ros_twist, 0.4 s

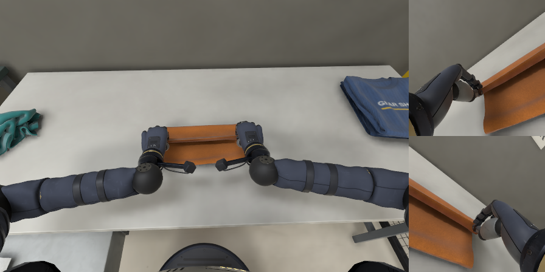R 518 -118 863, 50 3 -87, 86 6 50, 0, tips 14 43 122, 16 58 125, 4 58 126, -12 51 122, -28 54 109. L 500 134 865, 51 4 -86, -86 -6 -51, 0, tips 15 -40 125, 21 -54 127, 5 -55 126, -12 -47 122, -27 -49 109. Base. Head 0 54. Camera 123 0 1409, 59 0 -81, 0 -100 0

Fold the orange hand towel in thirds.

right_twist: {linear: {x: -0.033, y: -0.003, z: -0.033}, angular: {x: 0.00, y: -0.12, z: 0.00}}
right_gripper: {position: 0.000}
right_thumb: {thumb_x: 0.000, thumb_y: 0.000, thumb_z: 0.000}
right_index: {index_x: 0.000, index_y: 0.000, index_z: 0.000}
right_middle: {middle_x: 0.000, middle_y: 0.000, middle_z: 0.000}
right_ring: {ring_x: 0.000, ring_y: 0.000, ring_z: 0.000}
right_little: {little_x: 0.000, little_y: 0.000, little_z: 0.000}
left_twist: {linear: {x: -0.033, y: -0.002, z: -0.032}, angular: {x: 0.00, y: -0.13, z: 0.00}}
left_gripper: {position: 0.000}
left_thumb: {thumb_x: 0.000, thumb_y: 0.000, thumb_z: 0.000}
left_index: {index_x: 0.000, index_y: 0.000, index_z: 0.000}
left_middle: {middle_x: 0.000, middle_y: 0.000, middle_z: 0.000}
left_ring: {ring_x: 0.000, ring_y: 0.000, ring_z: 0.000}
left_little: {little_x: 0.000, little_y: 0.000, little_z: 0.000}
cmd_vel: {linear: {x: 0.000, y: 0.000}, angular: {z: 0.000}}
head: {pan: 0.00, tilt: 0.00}
